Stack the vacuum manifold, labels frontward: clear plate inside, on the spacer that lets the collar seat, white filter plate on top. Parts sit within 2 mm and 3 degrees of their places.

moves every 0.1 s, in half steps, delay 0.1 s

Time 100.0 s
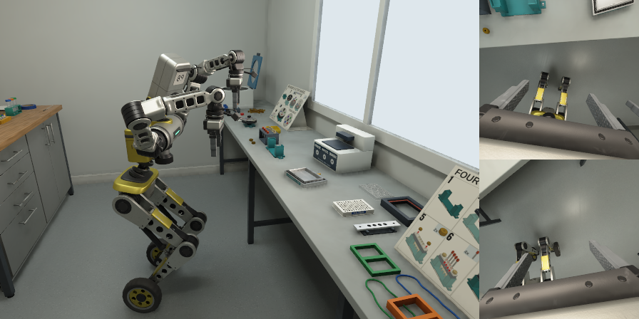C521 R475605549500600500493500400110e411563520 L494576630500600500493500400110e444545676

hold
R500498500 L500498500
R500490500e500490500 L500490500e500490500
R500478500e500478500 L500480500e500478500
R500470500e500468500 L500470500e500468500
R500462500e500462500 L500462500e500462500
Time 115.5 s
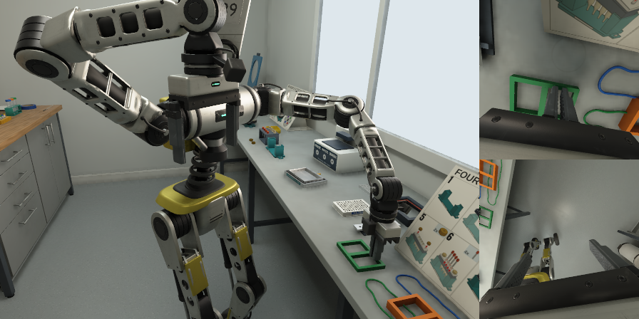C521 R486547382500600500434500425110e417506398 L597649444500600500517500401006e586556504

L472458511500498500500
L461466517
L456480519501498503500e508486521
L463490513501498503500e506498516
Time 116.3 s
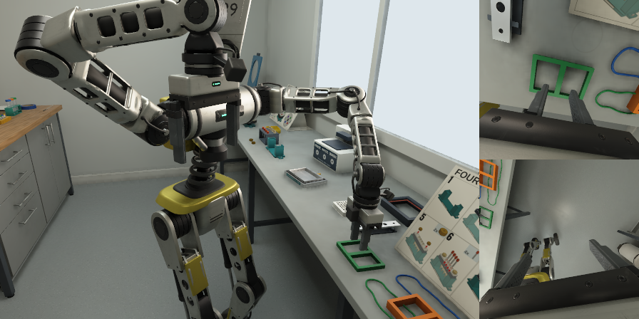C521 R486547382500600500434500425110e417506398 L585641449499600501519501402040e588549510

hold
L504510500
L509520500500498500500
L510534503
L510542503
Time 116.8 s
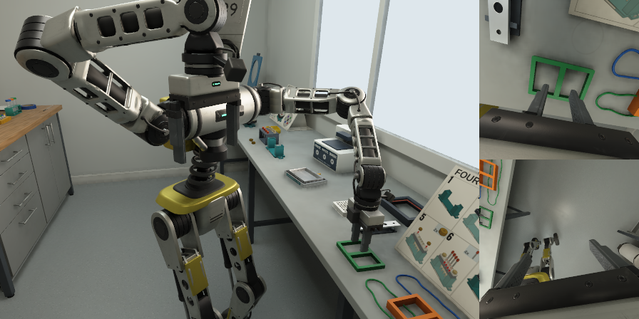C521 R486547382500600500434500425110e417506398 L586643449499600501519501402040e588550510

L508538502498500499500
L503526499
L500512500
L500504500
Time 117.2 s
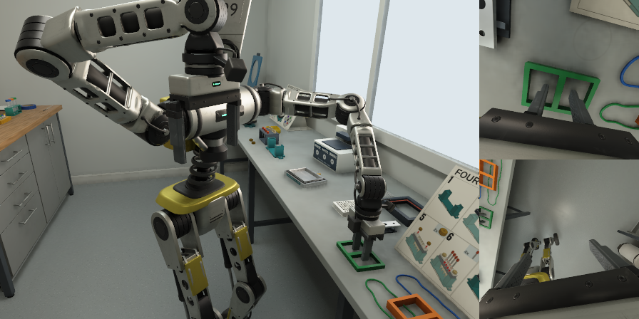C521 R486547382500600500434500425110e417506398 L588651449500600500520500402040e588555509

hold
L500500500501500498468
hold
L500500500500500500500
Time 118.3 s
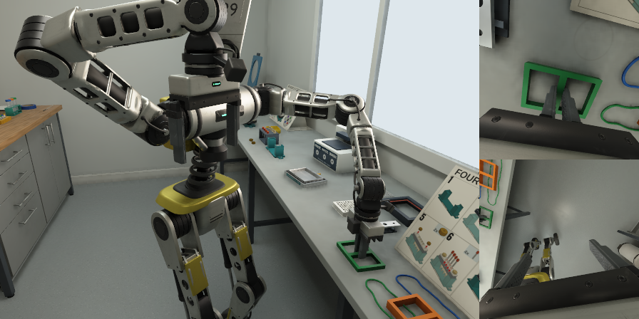C521 R486547382500600500434500425110e417506398 L588652449500600500520500402011e587556509

L502450501
L502432505500496500500
L512428512500488500500
L518434522502480501500
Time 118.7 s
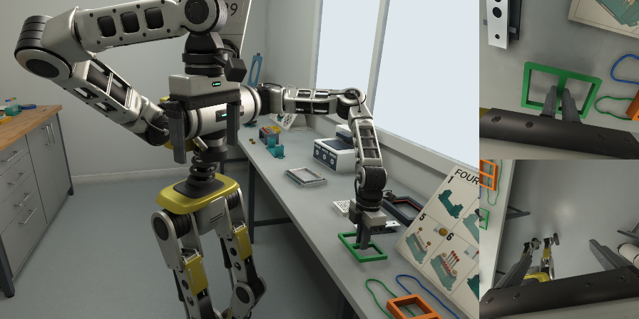C521 R486547382500600500434500425110e417506398 L588642450500600500521500402011e589550512

L527444531502472501500
L533454538500466500500
L536462541500462500500e503474544
L536466541500462500500e502476543
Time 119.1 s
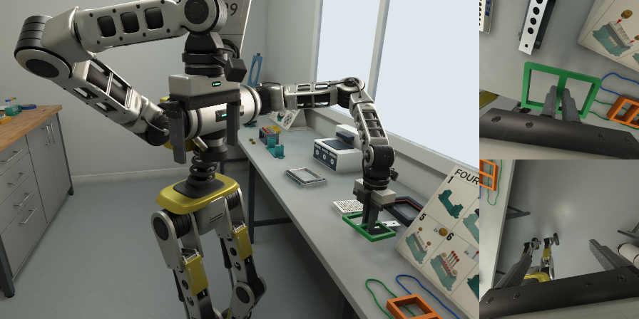C521 R486547382500600500434500425110e417506398 L593630455500600500537500407011e590543521

L537472544500462500500e501484545
L537480549500464500500e503502550
L537490553500464500500e503512555
L539496554500462500500
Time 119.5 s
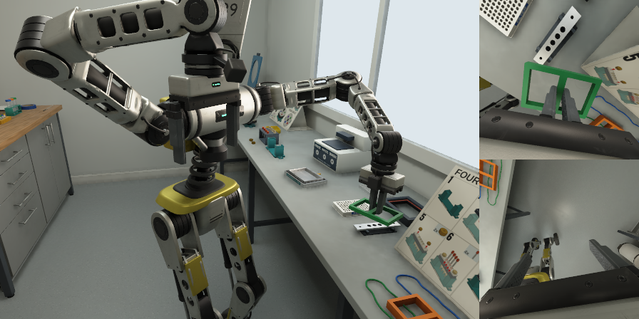C521 R486547382500600500434500425110e417506398 L602623466500600500564500423011e591540531

L537500558502462501500
L535500557500464500500
L532500558500464500500
L531500559501462498500e493518552
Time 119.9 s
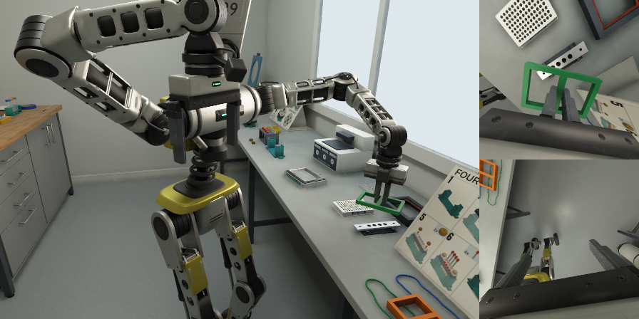C521 R486547382500600500434500425110e417505398 L610622478500600500583500445011e590541542

L529500560501462498500
L526502561500464500500
L523502562502464501500
L521506563502462501500
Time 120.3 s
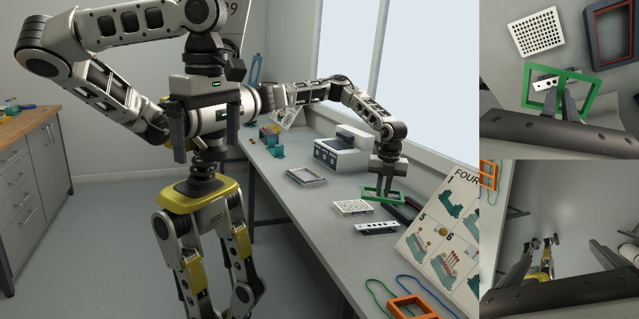C521 R486547382500600500434500425110e417505398 L617623491500600500595500470011e588544553

L518508564500462500500
L514510564500464500500
L509510564501464498500
L507510563501462498500
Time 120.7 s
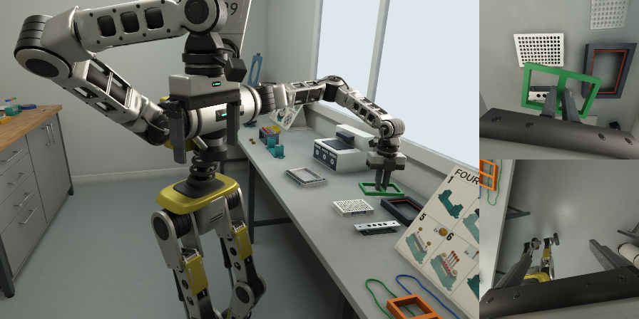C521 R486547382500600500434500425110e417505398 L621624505500600500600500498011e585546563

L505508564500464500500
L499508566500464500500
L495510566500462500500
L491510565500462500500
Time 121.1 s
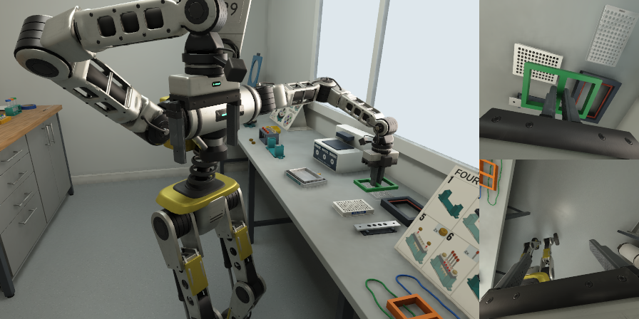C521 R486547382500600500434500425110e417505398 L622626519500600500596500526011e580549574

L488510563502464501500
L483508563502464501500
L479510563500464500500
L475510561500464500500
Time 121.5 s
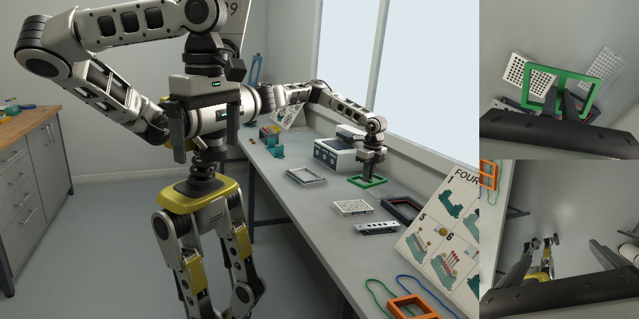C521 R486547382500600500434500425110e417505398 L620629534500600500585500553011e572552583

L472510560500462500500
L470508559500462500500
L466508557500464500500
L462510555502464501500e443520535
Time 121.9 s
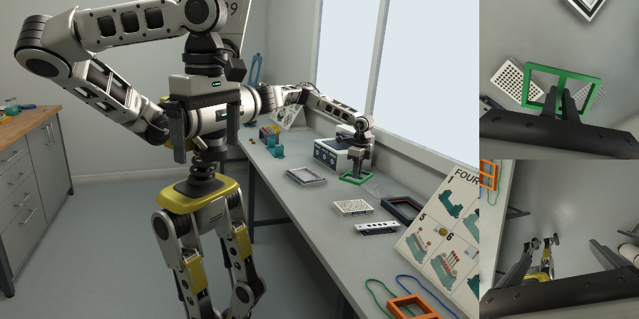C521 R486547382500600500434500425110e417505398 L615630545500600500569500572011e561556593

L462510553502462501500
L460508552500462500500
L458508551500464500500
L456508550500464500500e439516522
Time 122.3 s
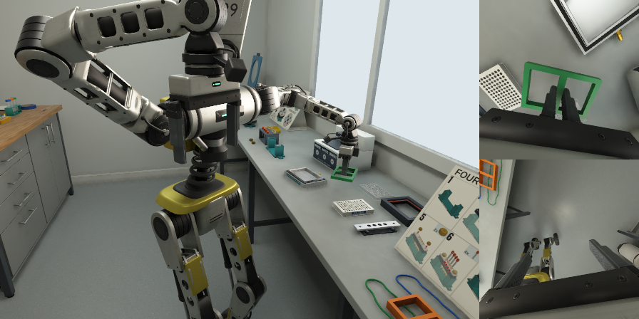C521 R486547382500600500434500425110e417506398 L606633559500600500543500590011e549560600

L455508547500464500500
L452508546499462502500
L450508545500462500500
L449506542500464500500e433508510
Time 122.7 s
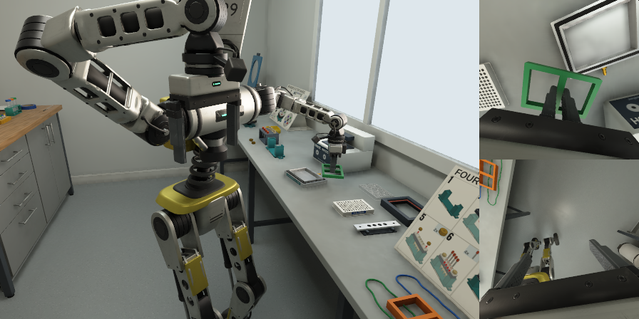C521 R486547382500600500434500425110e417506398 L596635570500600500516500599011e535562605

L449506542502464501500e432508507
L449508542502462501500e436502505
L446508539499462502500e437494503
L447508537500464500500e448474502
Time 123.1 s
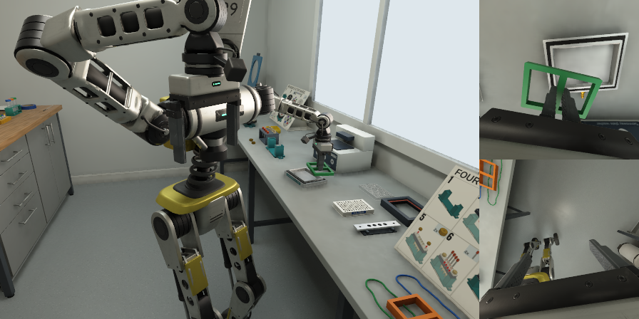C521 R486547382500600500434500425110e417506398 L585636579500600500487500599011e520563607

L453512533500470500500e459460503
L463516527500476500500e475462501
L477518516500484500500e491478500
L490518506500492500500e502488501
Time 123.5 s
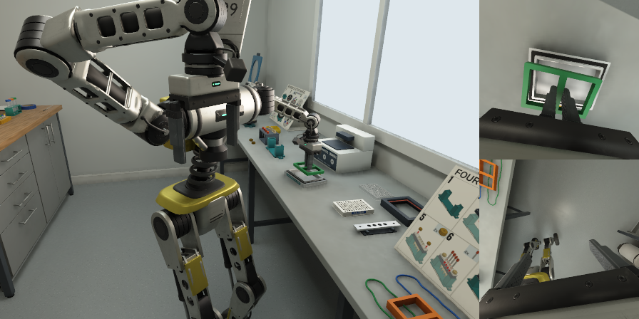C521 R486547382500600500434500425110e417506398 L575638586500600500467500594011e511556607

L496510503e509494500
hold
L500500500
hold
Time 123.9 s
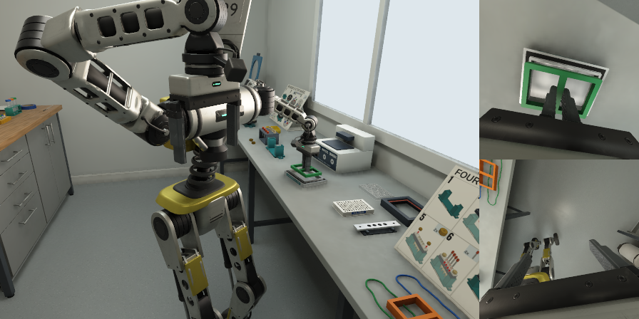C521 R486547382500600500434500425110e417506398 L573641588500600500461500592011e511555607

hold
L499502502
L501506503e508488502
L500508504e514482502
L501506503e513484502
L499506502e513486500
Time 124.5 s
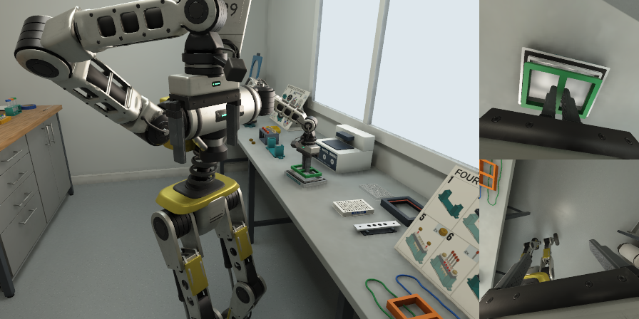C521 R486547382500600500434500425110e417506398 L573643588500600500461500592011e513553607

L499506502e511484501
L499508502e513488500
L499508502e513488500
L500508500e509498500
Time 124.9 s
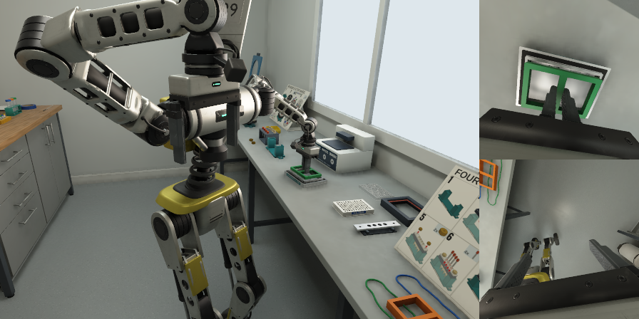C521 R486547382500600500434500425110e417506398 L573644589500600500461500592011e516550608

L500508500e504504500
L500510500
L500510500
L500508500
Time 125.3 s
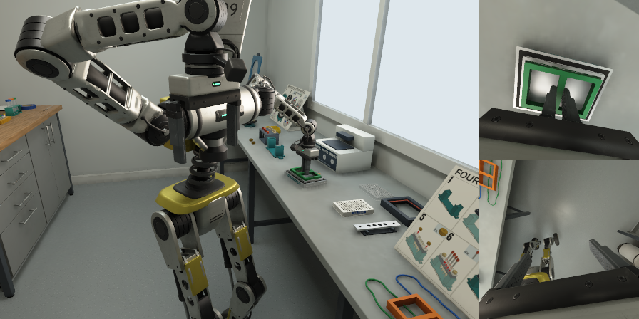C521 R486547382500600500434500425110e417506398 L573646589500600500461500592011e517550608

L500508500
L500508500
L500508500
hold
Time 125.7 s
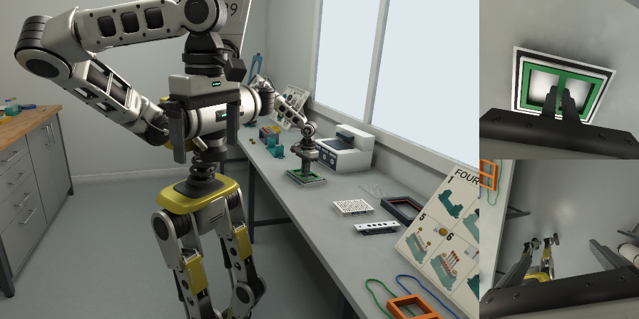C521 R486547382500600500434500425110e417506398 L573648589500600500461500592011e518550608

L500502500
hold
hold
L500500500
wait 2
L500500500500500500517
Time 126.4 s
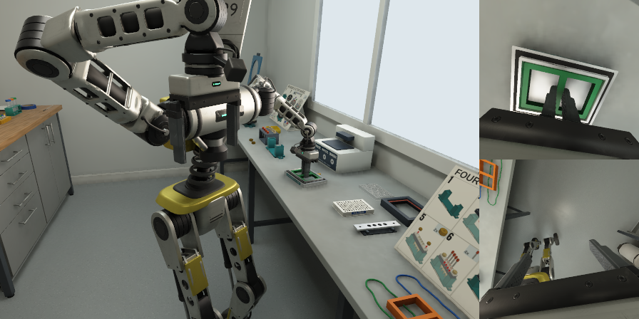C521 R486547382500600500434500425110e417506398 L573649589500600500461500592011e518551608

hold
hold
hold
hold
L500492500
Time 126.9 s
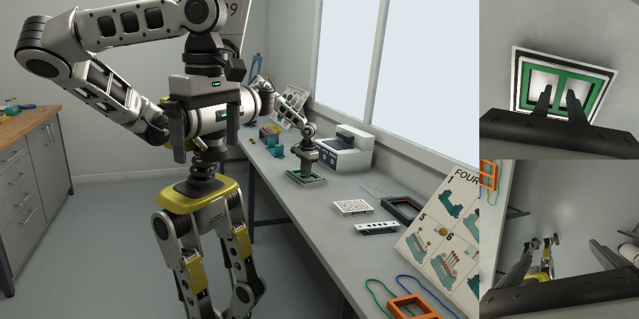C521 R486547382500600500434500425110e417506398 L573649589500600500461500592028e518551608

L500482500
L500468500
L500458500
L500460500
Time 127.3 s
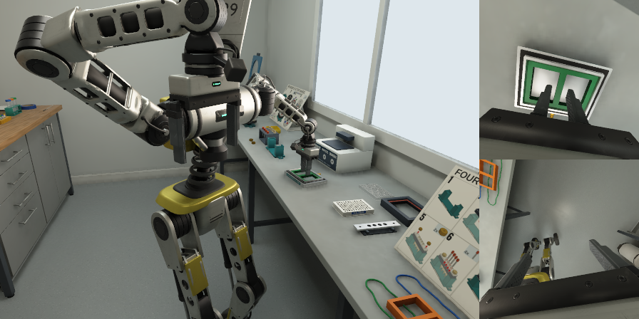C521 R486547382500600500434500425110e417506398 L573644589500600500461500592028e517549607

L500470500e487494498
L500484500
hold
hold
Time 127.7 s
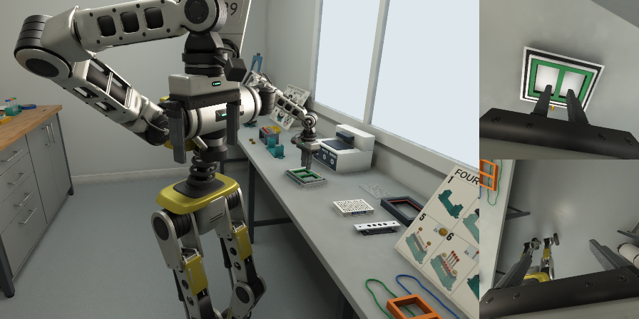C521 R486547382500600500434500425110e417505398 L573638589500600500461500592028e514546607

L509500495500494500540
L520500492500488500540
L538498485500478500540
L552496480500470500540
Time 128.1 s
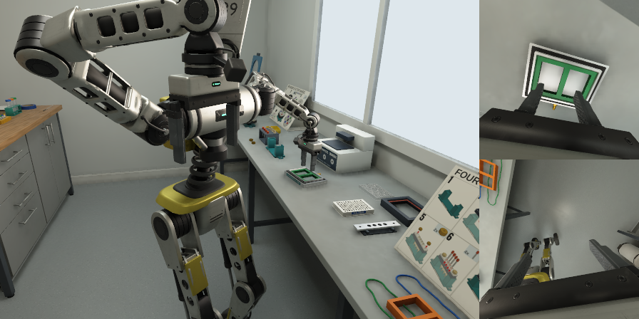C521 R486547382500600500434500425110e417505398 L576638587500600500455500590069e516547607

L559496475500466500531e552520498
L561498474500464500500e557524496
L564496473500464500500
L564496473500464500500
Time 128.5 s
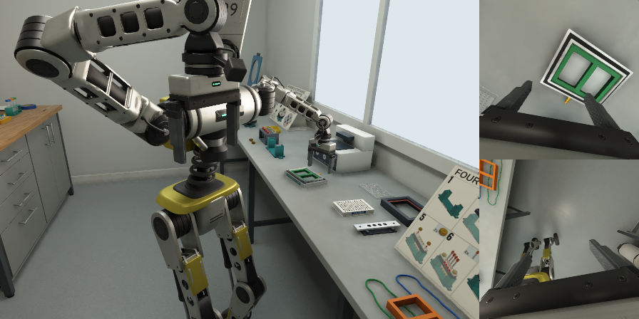C521 R486547382500600500434500425110e417506398 L589637582500600500434500575099e527551607

L562498472502462501500
L562496472500462500500
L560496471500464500500e555510482
L560496471501464498500e554510479
